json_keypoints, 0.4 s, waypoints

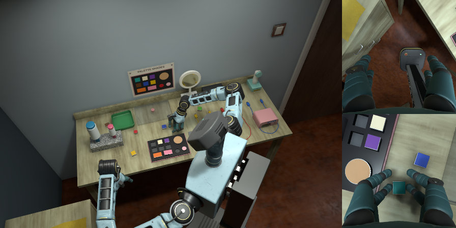R 458 -329 25, 20 34 -92, 87 -50 0, 29, tips 19 -22 131, 19 24 131, -19 23 131, -19 -23 132. L 407 240 248, 0 0 -100, 0 -100 0, 112, tips 19 66 131, 19 -66 131, -19 -66 131, -19 66 131. Base. Camera -125 524 1440, 36 -52 -78, -85 -52 -5
{"right": {"points": [433.7, -370.3, 135.4, 436.1, -317.1, 25.0, 479.0, -341.7, 25.2], "thumb": [18.6, -22.0, 131.5], "index": [18.6, 23.6, 131.0], "middle": [-18.6, 23.0, 131.0], "ring": [-18.6, -22.6, 131.5]}, "left": {"points": [406.9, 240.2, 368.2, 406.6, 174.3, 248.2, 406.5, 306.0, 248.1], "thumb": [18.6, 66.1, 131.0], "index": [18.6, -66.1, 131.1], "middle": [-18.6, -66.1, 131.1], "ring": [-18.6, 66.1, 131.0]}, "base": [0.0, 0.0, 0.000]}

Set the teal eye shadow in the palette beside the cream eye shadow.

{"right": {"points": [433.7, -370.3, 147.4, 437.9, -318.1, 37.0, 477.2, -340.7, 37.2], "thumb": [18.6, -21.0, 131.5], "index": [18.6, 21.0, 130.6], "middle": [-18.6, 20.3, 130.5], "ring": [-18.6, -21.0, 131.5]}, "left": {"points": [406.5, 240.2, 368.3, 406.3, 174.3, 248.3, 406.3, 306.0, 248.2]}, "base": [-0.3, -0.2, 0.000]}
